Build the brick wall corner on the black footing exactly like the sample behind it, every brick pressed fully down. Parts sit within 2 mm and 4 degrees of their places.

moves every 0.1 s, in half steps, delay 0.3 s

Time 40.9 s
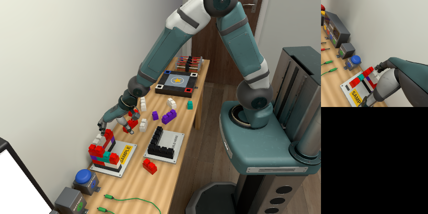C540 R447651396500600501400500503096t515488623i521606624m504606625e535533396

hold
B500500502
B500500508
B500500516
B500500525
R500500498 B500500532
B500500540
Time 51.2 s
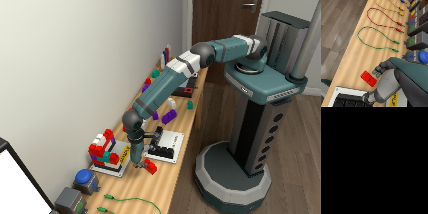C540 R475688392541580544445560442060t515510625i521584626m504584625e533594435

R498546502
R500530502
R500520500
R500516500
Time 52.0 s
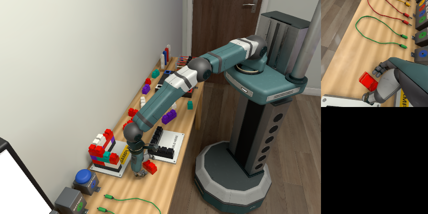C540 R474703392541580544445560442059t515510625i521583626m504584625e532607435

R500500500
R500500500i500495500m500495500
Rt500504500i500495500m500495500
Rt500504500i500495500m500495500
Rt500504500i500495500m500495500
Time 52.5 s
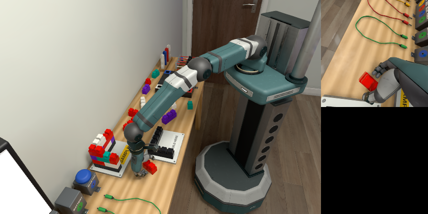C540 R474703392541580543445560442052t515512625i521579626m504580625e532607435

Rt500504500i500494500m500495500
Rt500505500i500494500m500495500
Rt500505500i500494500m500495500
Rt500505500i500494500m500495500
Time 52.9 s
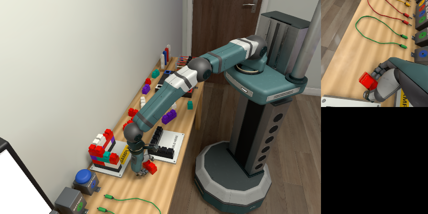C540 R474703392541580544445560442043t515516625i521574626m504575625e532607435

Rt500501500i500499500m500495500
Rm500495500
Rt500506499i500495499m500499500
Rt501515497i500490498m500498499
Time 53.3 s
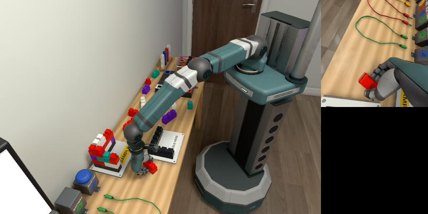C540 R474703392541580544445560442034t515520625i521568626m504569626e532607435

Rt501522495i499486497m500496498
Rt501522494i499486496m500494497
R500496500500498500500t502519495i499486495m500493497
R502474502500494500500i499485495
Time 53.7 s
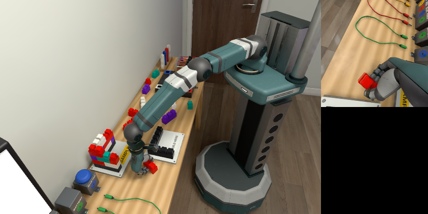C540 R474703392541580544445560442031t515521625i521566626m504567626e532607435

R502446502500488500500m500494498
R504416508500472500500
R510404522500456500500
R519428554502450498500
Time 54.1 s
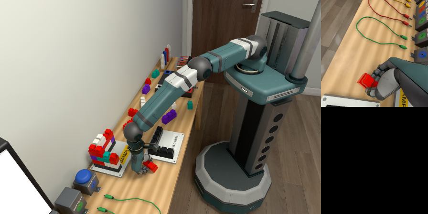C540 R474699392540580545447560440024t515526624i521564625m504565624e532601435

R525466584502454496500
R523498580502468496500
R517512556502482498500
R508512526
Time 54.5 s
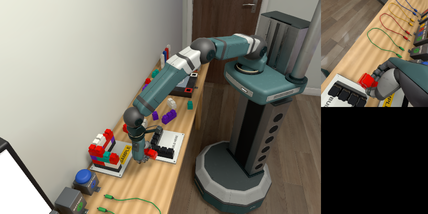C540 R476684398527580554464560428024t515526624i520564625m504565624e534585437

R502504508
hold
hold
R498510496502500498500
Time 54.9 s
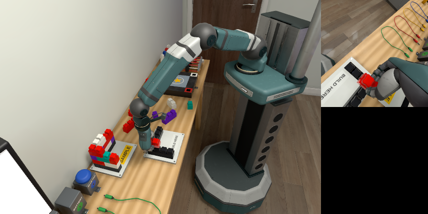C540 R479685411519579558477561424024t515526624i520564625m504565624e535576442

R498522494502502498500
R500532496
R500530500
R500518502
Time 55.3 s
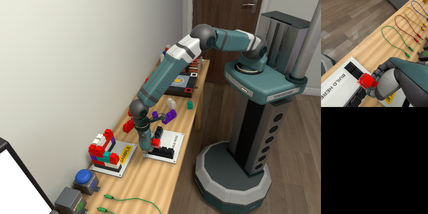C540 R479686410520579559478562425024t515526624i520564625m504565624e535577442

R500508502
hold
hold
R500502502t500514497i500490497m500497500
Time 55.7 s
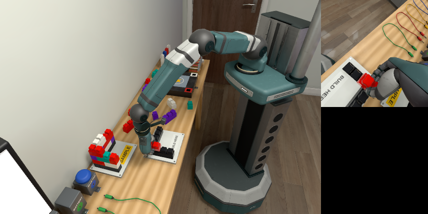C540 R479691410520579559477562425024t515525624i520563625m504564624e533582441

R498500502t500505499i500496499m500499500
R500498502t500499500i500501500m500501500
R500494502t500497500i500503500m500503500
R504476504498500502500t500495500i500505500m500505500
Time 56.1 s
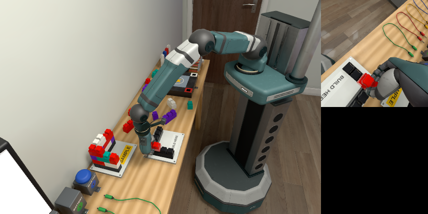C540 R479691410520579559477562425024t515525624i521564625m504564625e533581441

R508456508496498504500t500491500i500511499m500510500
R512458518498498504500t500495500i500511499m500510500
R510472524t500498500m500508499
R504486516m501503500
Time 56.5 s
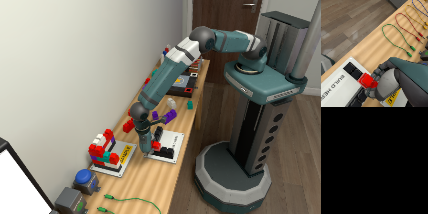C540 R480686411519580558476561424036t515520624i521571626m504571625e535576442

R500490506i501499500
R500480498i501498500m501499500
R500470500i501497501m500498500
R506474516i500497500m500497500
